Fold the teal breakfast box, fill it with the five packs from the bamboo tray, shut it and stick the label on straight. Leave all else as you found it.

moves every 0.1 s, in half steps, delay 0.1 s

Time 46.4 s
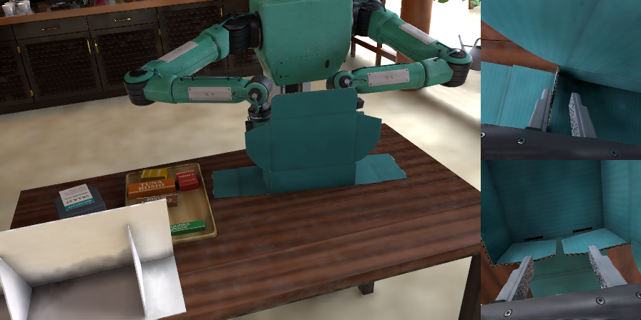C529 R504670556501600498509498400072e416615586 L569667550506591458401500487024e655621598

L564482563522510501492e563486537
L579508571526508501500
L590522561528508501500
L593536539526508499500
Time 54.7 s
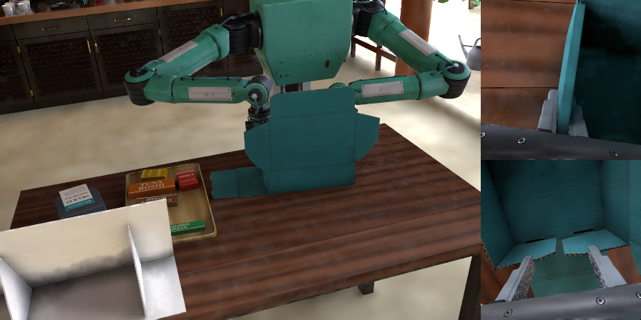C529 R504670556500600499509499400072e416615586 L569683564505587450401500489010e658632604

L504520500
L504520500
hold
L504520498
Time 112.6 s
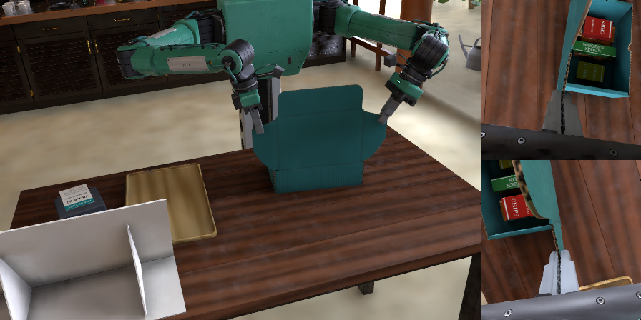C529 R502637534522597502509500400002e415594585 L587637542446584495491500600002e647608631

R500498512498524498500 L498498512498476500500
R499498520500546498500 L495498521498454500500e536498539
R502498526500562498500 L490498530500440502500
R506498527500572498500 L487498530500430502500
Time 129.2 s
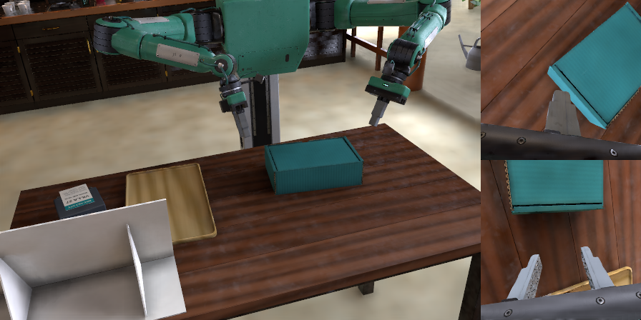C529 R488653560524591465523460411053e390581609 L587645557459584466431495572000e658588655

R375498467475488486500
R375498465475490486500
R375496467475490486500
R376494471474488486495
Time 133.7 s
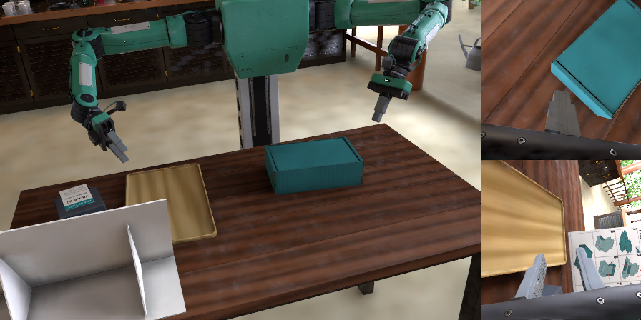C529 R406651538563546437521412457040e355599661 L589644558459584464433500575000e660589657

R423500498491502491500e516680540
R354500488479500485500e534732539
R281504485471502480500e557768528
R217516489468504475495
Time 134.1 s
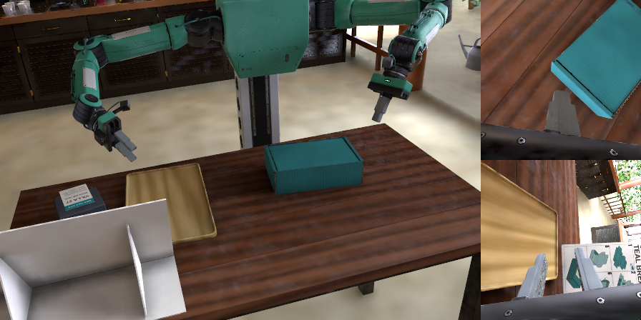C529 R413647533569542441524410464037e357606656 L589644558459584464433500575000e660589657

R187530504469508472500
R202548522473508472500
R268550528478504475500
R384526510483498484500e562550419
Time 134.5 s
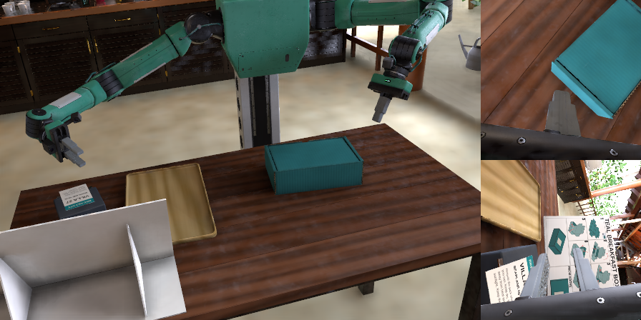C529 R371649530573523436512403479032e366635652 L589644558459584464433500575000e660588657

R470490490491498495500e543522437
hold
hold
R498492502
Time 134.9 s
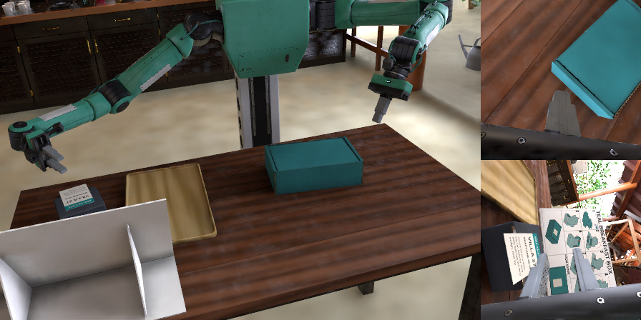C529 R363650530575516436508402485032e374642642 L589645558459584464433500575000e660589657

hold
hold
hold
hold
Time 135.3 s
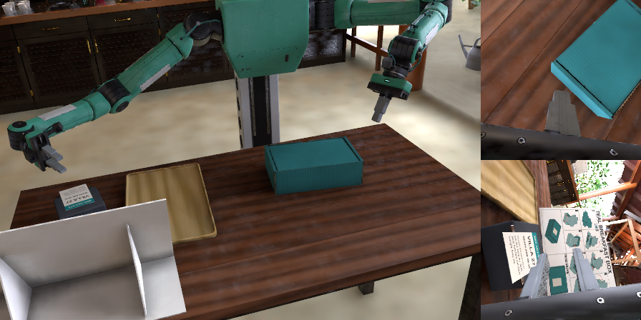C529 R363650529575516436508402485032e374642642 L589644558459584464433500575000e660589657

R503494504 L503498504
R505492505 L505500503
R505492503 L505500503
hold
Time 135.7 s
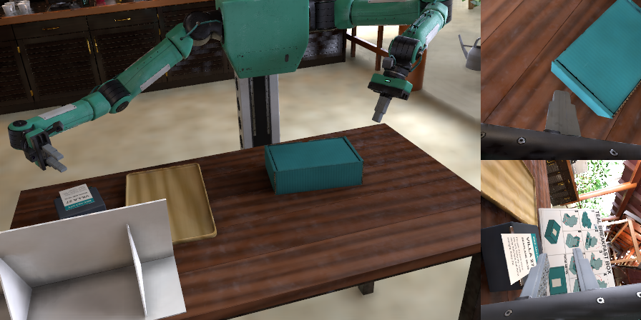C529 R363650530575516436508402485032e374642642 L589644558459584464433500575000e660589658

hold
R503496504
hold
L501496504
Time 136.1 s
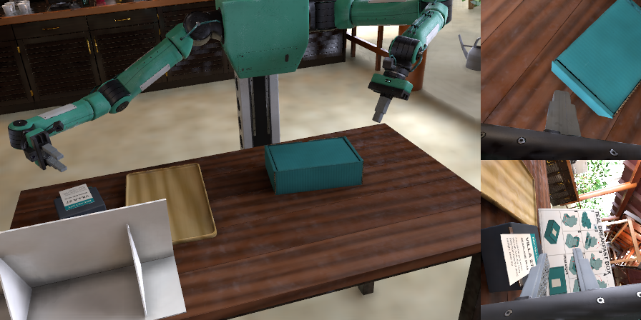C529 R363649530575516436508402485032e374642642 L589644558459584464433500575000e660589658

Re499506494 Le498506498
R502494502e497512496 Le498514498
Re495518497 Le498518498
Re496520499 Le498518498
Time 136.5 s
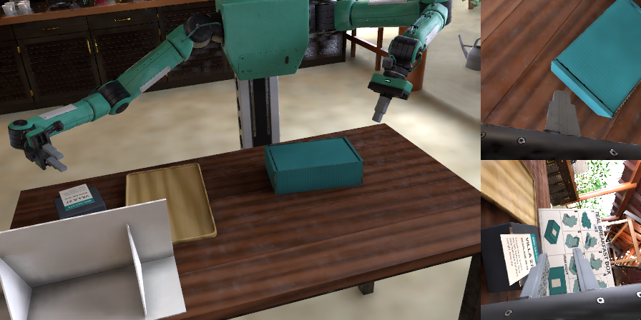C529 R363649529575516436508402485032e373644643 L589644559459584464433500575000e660590658

R501496504e496524499 Le498522498
Re493524497 Le498526498
Re493526497 Le495526497
Re493526497 Le495526497
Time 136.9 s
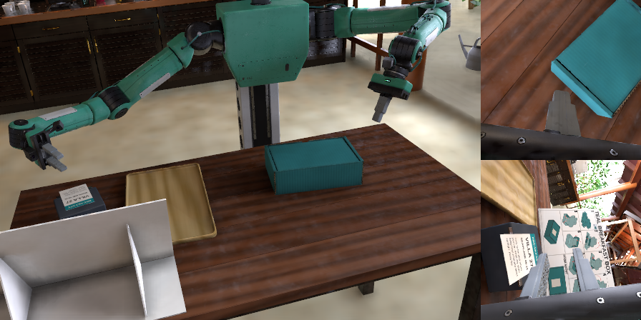C529 R363649529575516436508402485032e372649643 L589644559459584464433500575000e660594658

R503496504e495526497 Le495526497
Re495524495 L502498502e495524497
Re497520494 Le495522497
R503498504e497516494 Le495520497
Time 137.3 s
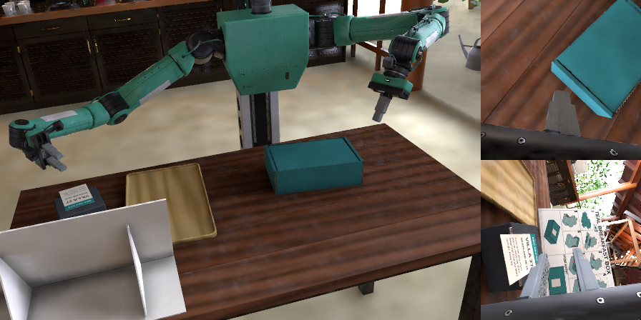C529 R363649530575516436508402485032e370654643 L589644559459584464433500575000e660600659

Re499512494 L500500502e495514497
Re499508494 Le497510496
hold
hold
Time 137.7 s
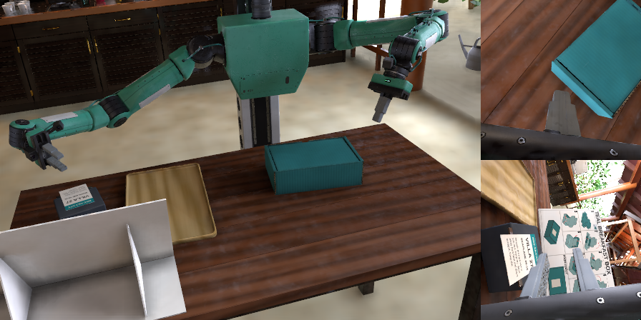C529 R363649530575516436508401485032e370657643 L589644559459584464433500575000e659603659

hold
R495542509
R490582516
R496598511
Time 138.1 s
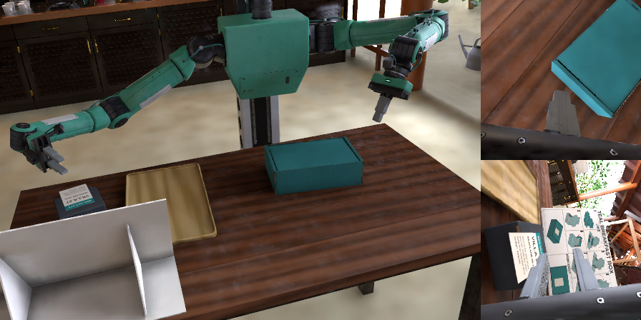C529 R363655531575516436508402485032e370658644 L589644559459584464433500575000e659603659

R506584501500500500496
R522550486
R531516479e510508486
R524498484
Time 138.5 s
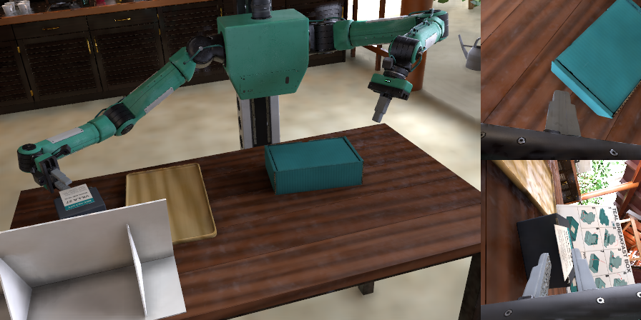C529 R365670529575516436508401485028e374665643 L589644559459584464433500575000e659603659

R510494496
hold
R500498502500500500472
hold
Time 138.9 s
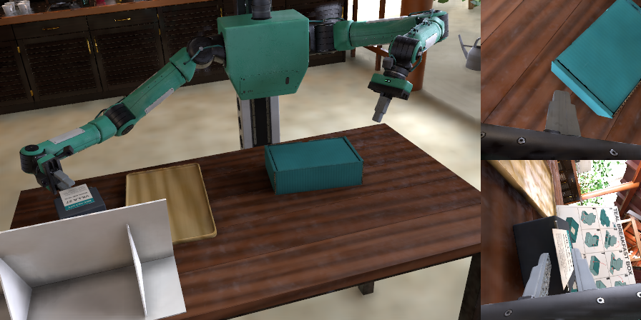C529 R366670528575516436508402485018e374665642 L589644559459584464433500575000e659603659

hold
R503504504
hold
hold
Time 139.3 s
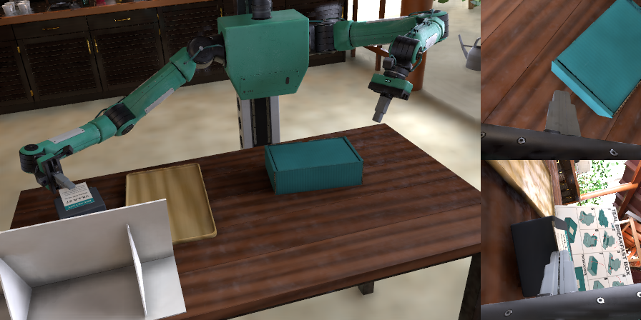C529 R366669528575515436508401486000e374665642 L589644559459584464433500575000e659603659

hold
R503472504
R507440505
R526420510502502500500
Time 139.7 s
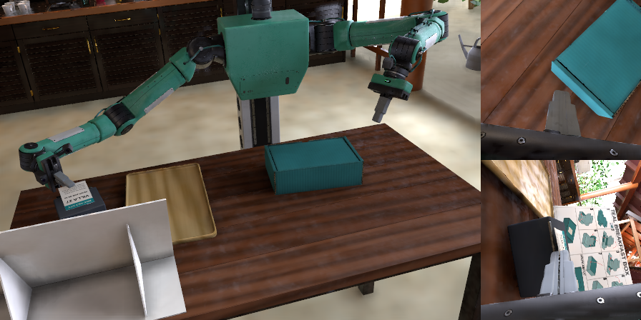C529 R366666527575516436508401485000e374665642 L589645558459584464433500575000e659603659

R549426517500504500500
R576452523500506500500e486520553
R597480527500506500500e493532562
R608496530500506500500e501538559
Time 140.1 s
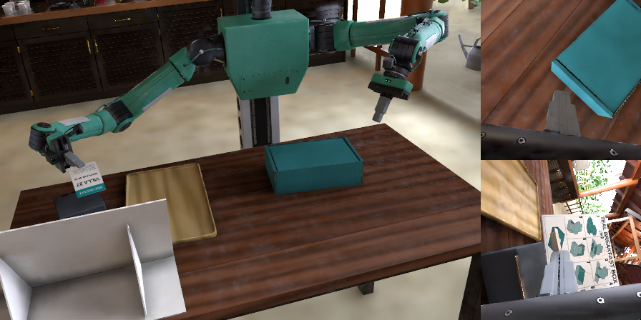C529 R379653531573517433508402484000e370665650 L589644559459584464433500575000e659603659

R608498530500506498500e506536550
R608498530500506498500e504528542
R608498528500506498500e502520536
R608496528498506500500e499510531
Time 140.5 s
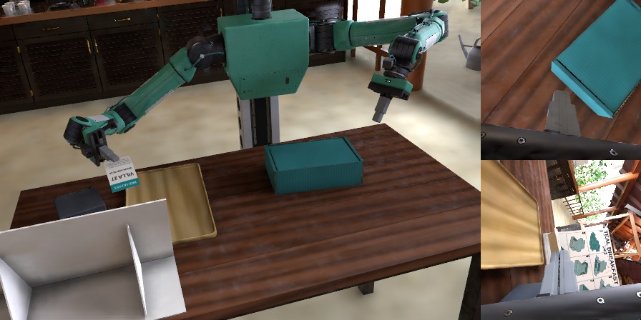C529 R402654536569517430507402484000e370672662 L589644559459584464433500575000e659603659

R608496530500506500500e496502525
R606498530500506500500e491492518
R608498528500506500500e485480510
R608498528500508500500e482468499
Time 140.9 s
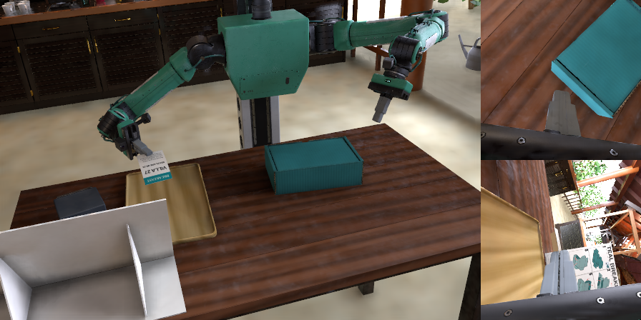C529 R425654542565517426507402484000e369673668 L589645559459584464433500575000e659603658

R606498528500506500500
R606498530500506500500e505502477
R608496530500506498500e542556469
R608498528500506498500e575596464
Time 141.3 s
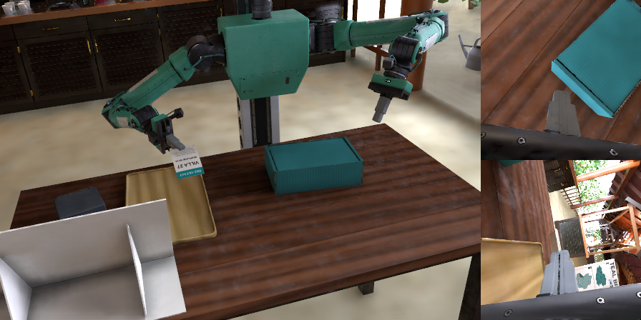C529 R449654548561517423506402483000e367668666 L589645559459584464433500575000e659603658

R607496526500506500500e595604459
R606496528500506500500e605598459
R606496528498508500500
R606496528498508500500
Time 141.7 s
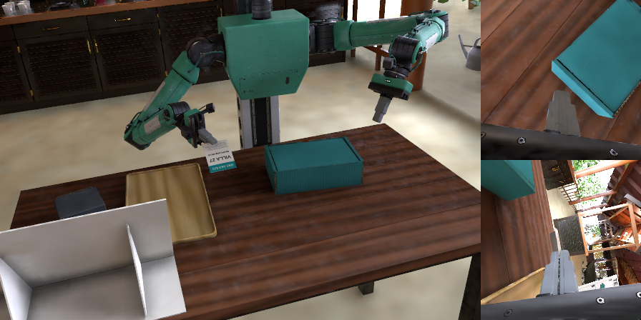C529 R472654553557516420504402483000e386689659 L589645559459584464433500575000e659603658

R605496526500506500500e618564463 L494498501
R606496528500506500500e623556469 L463506496
R606498528500506500500e626548476 L427514489
R603498526500508500500e627540482 L409518488
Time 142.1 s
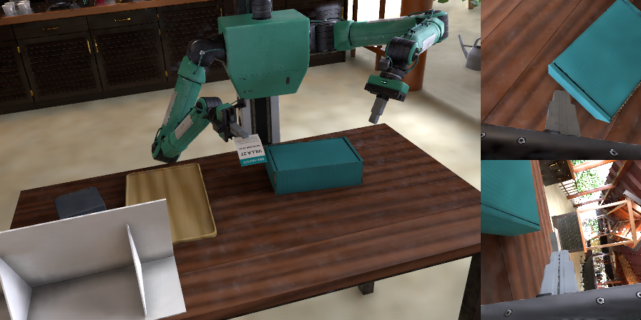C529 R495653559553516417504401483000e411704652 L584646558459584464433500575000e658603657

R603498526500508500500e628532490 L407518488
R604496528500506500500e625524497 L411516488
R606498528500506500500 L411516488
R606498528500506500500 L411516486e447496446
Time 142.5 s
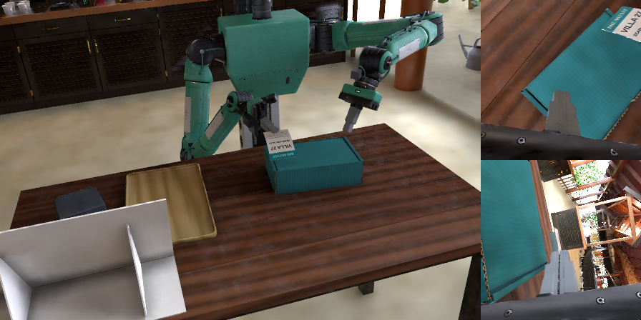C529 R518653564548516414503402483000e439712650 L565650554459584464433500575000e650601645

R597498527500506500500 L415516487e448496449
R559498517 L446508494e467500469
R519498507 L480502501e488500490
R500498502500500500500
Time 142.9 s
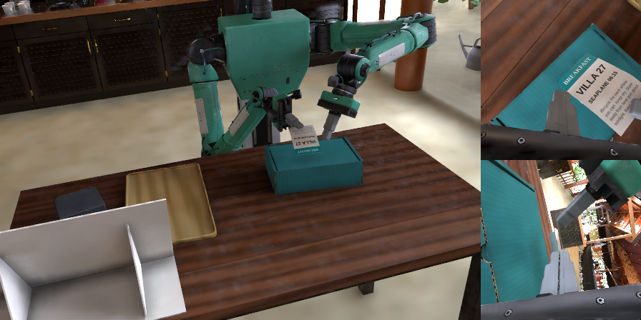C529 R534654568545516412502402483000e460713652 L551653552459584464433500575000e640600636

hold
hold
hold
R496502501
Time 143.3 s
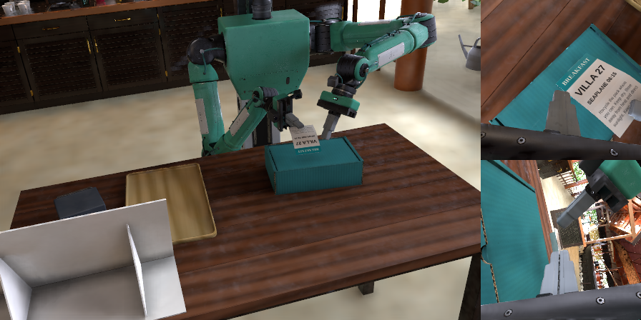C529 R534653568545517412502402483000e460713652 L551653552459584464433500575000e640600636

R494504501 L496498501
R494504501
hold
hold
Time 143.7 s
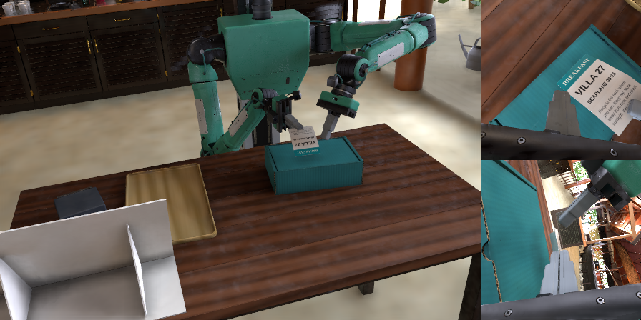C529 R534654568545517412502402483000e459713652 L550653552459584464433500575000e640600636

hold
R504512497504500499500
R507526495508500501500 L494498501
R504532499512500502500 L478508499
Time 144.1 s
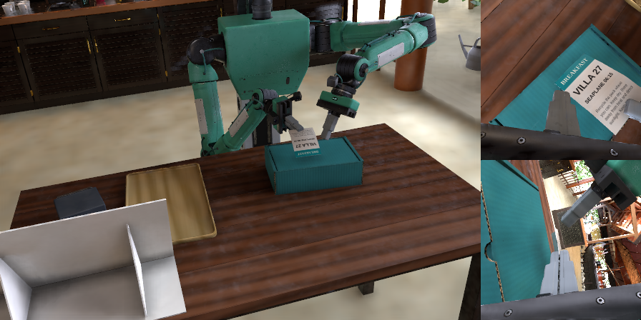C529 R534657568545518413502402481000e459714653 L550653552459584464433500575000e640600636

R499534506516500501500 L457520497
R497534507518500501500 L449530482
R499530506516500501500 L453536469
R499518504510500502500 L462538476
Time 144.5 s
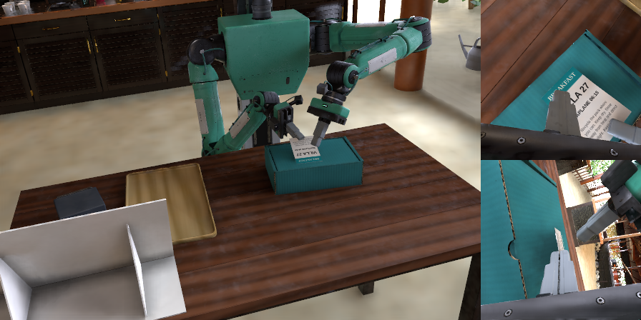C529 R535664568545529415504405469000e460714654 L542658549459584464433500575000e634602631

L472536492e475514480
L486530500
L494526503
L500518502
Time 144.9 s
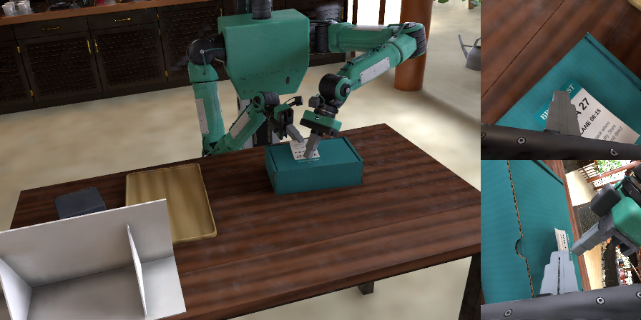C529 R535665569544532416504406466000e460714654 L537666546459584464433500575000e629605626

R500498502 L500508502
hold
hold
R500492502500500498514 L500510502
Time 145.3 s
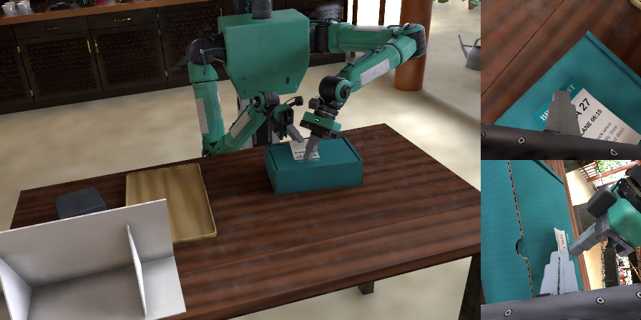C529 R535666569544532416505406466000e460714654 L537666546459583463433500575000e629606626

R500486502500500498512
R500486502
R499492506502498500500
R494494513508498501500
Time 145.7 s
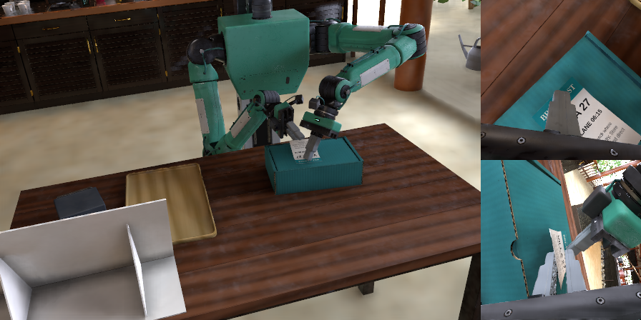C529 R535664568544532416504406466012e461713653 L537666546459583463433500575000e629606626

R489496518516500501500
R485498531527500502500e535494491
R480502542537500504496e547490487
R475510548541500506500e545488487
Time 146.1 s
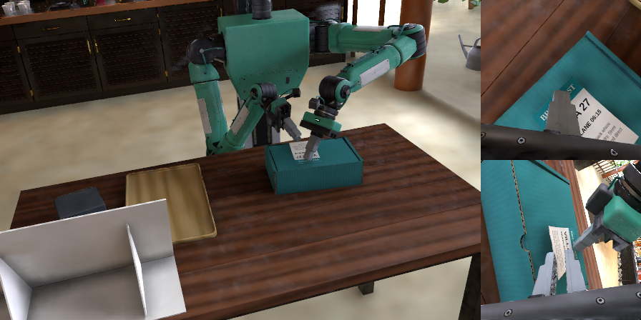C529 R532664574544545422505412452011e465713652 L537666546459583463433500575000e629606626

R475520548539500506494e536490496
R484542539531500505500
R495558523521500503500
R499552504 L499510508
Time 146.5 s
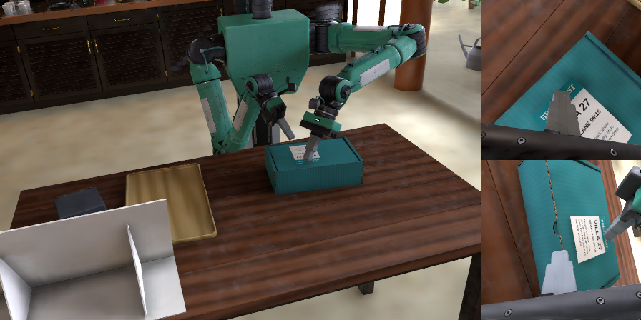C529 R528670583542565436508427432000e471712653 L537666546459583463433500575000e629606626

R499532494 L498510514
R499512496 L497510531502502498500
R500502500 L495512543
L494512554e512490510
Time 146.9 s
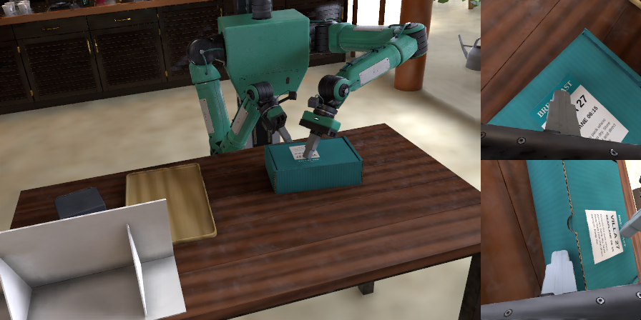C529 R528676582542566438508429430000e468714657 L537666549459583462434501575000e630605627

L493512558
R499500496500500500500 L491512562
L491512560
L491512560
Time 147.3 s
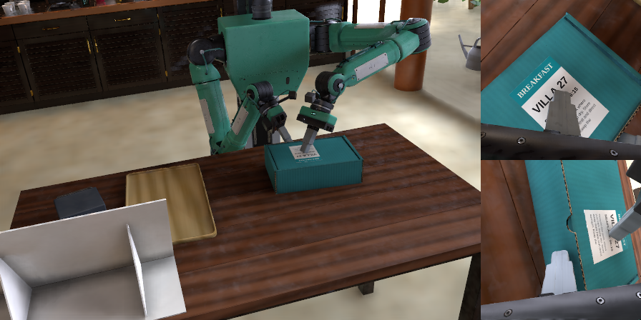C529 R528676583542567438509429430000e469714657 L536666560459583463434501575000e634603630

L492512554
L494510537
hold
hold
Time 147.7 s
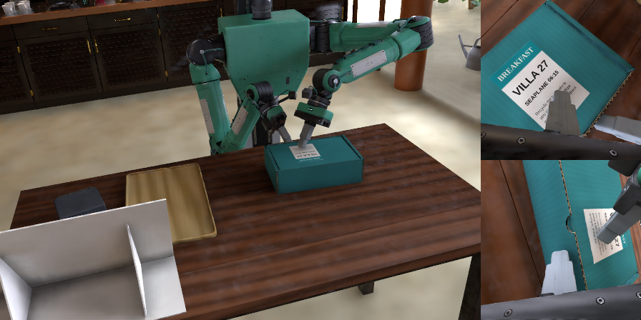C529 R528676583541567438509429430000e468714657 L535667568459583462434502575000e636602633

R502498498
R500492502500500500514 L501504508504500499514
R489460520500500500508 L520472511504500499507e515484516
R477426536498500498521 L539440514502500500514e529470532
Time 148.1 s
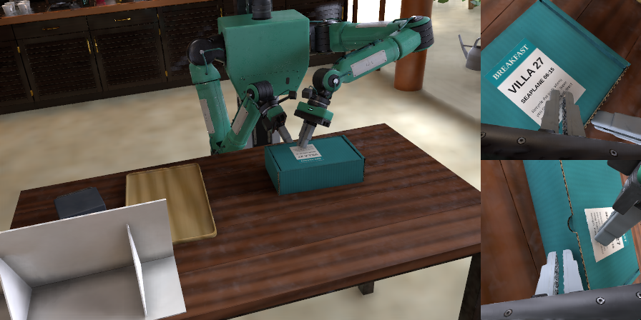C529 R528675583541567438509430429013e469714656 L535667568459584463434500575014e637602633

R473432535 L543438514
R471456523 L537464515
R469468511e513490478 L534482511
R471468509e494486462 L536484509
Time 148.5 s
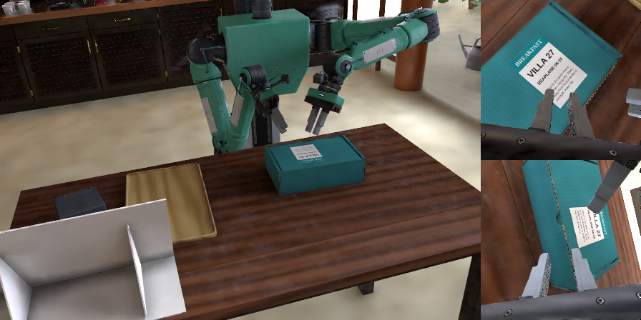C529 R522663589542566438508429430029e473710650 L544656571459584463434500575019e643597640

R474466512500498500522e414470404 L536482511500500500516
R472466513e338440355 L536482513
R463468510e335418362 L538482512
R461466512e375416400 L541480514
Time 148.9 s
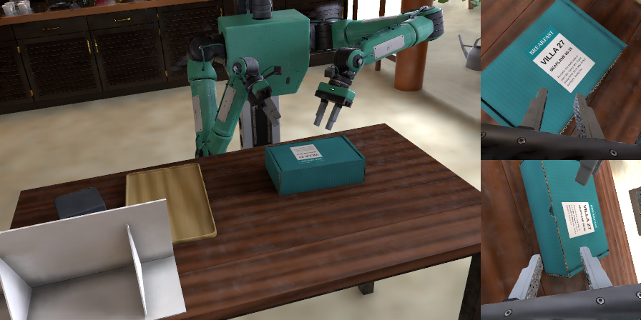C529 R516655590542566437508429431051e456703632 L553653573459584464434500575035e649597646

R466464513502498502500e408422427 L543478516
R475470508e438440451 L553474518500500500515
R486484502502500500500e470470476 L574466521
L572468521
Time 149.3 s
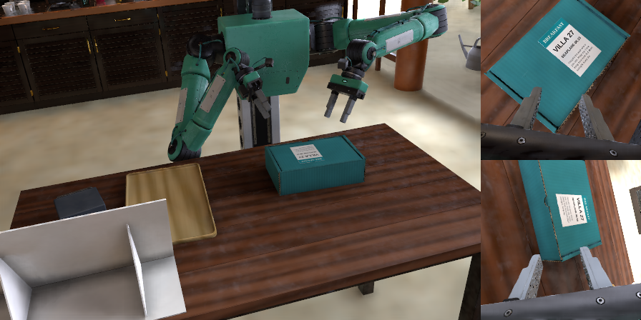C529 R510649592542567438509429430051e436687614 L564648576459584463434500575050e656597655

L538482512
hold
R496500501
hold
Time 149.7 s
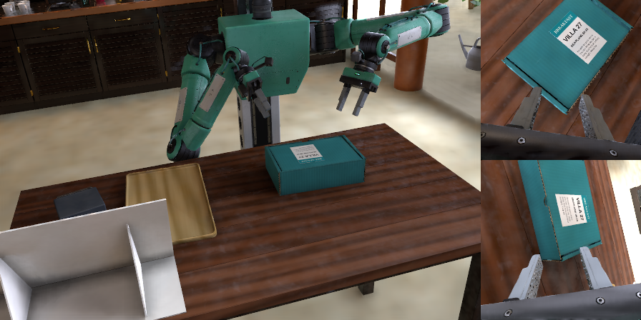C529 R510649592542567438508430429051e435686613 L571645578459584464434500575050e661598663

hold
hold
L498498502
hold
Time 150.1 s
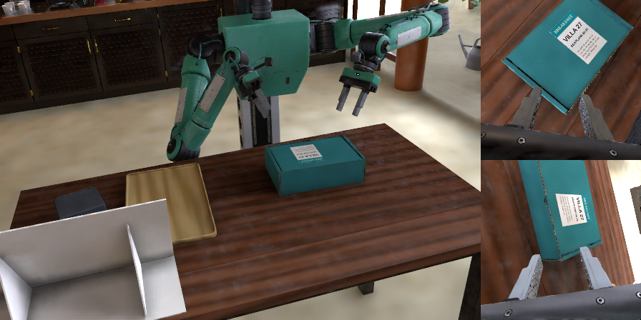C529 R510649592542567438508430430051e435686613 L571645578459584464434500575050e661598663

hold
hold
hold
hold
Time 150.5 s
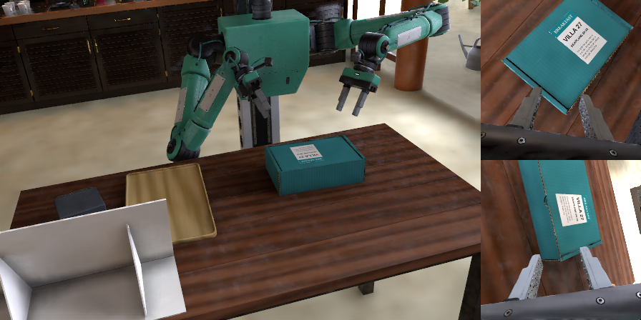C529 R510649592542567438508430430051e435686613 L571645578459584464434500575050e661598663

hold
hold
hold
hold
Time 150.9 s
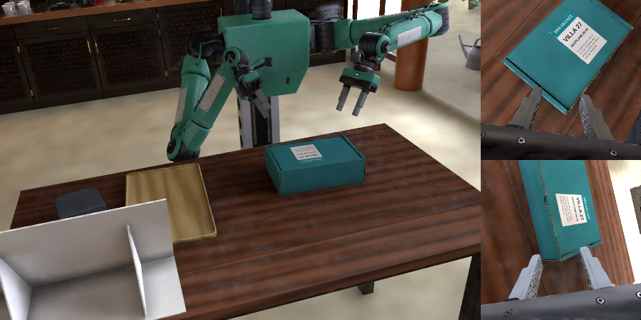C529 R510649592542567438508430430051e435686613 L571645578459584464434500575050e661598663

done
